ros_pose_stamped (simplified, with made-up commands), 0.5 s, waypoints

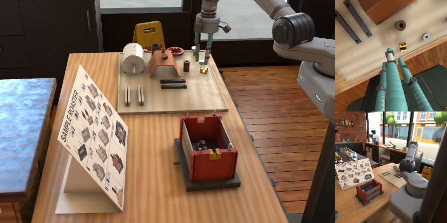R 396 -492 101, 4 1 -100, 22 -98 0, 40. Base. Camera 742 1113 877, -10 -83 -54, -99 11 2
pose: {position: {x: 0.3957, y: -0.4918, z: 0.1006}, orientation: {x: -0.994, y: -0.110, z: -0.019, w: 0.004}}
gripper: {position: 0.0399}
base: {forward: 0.0000, left: 0.0000, turn_left: 0.000}

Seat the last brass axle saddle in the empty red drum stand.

pose: {position: {x: 0.3878, y: -0.5451, z: 0.0740}, orientation: {x: -0.995, y: -0.096, z: -0.004, w: 0.000}}
base: {forward: 0.0000, left: 0.0002, turn_left: 0.000}
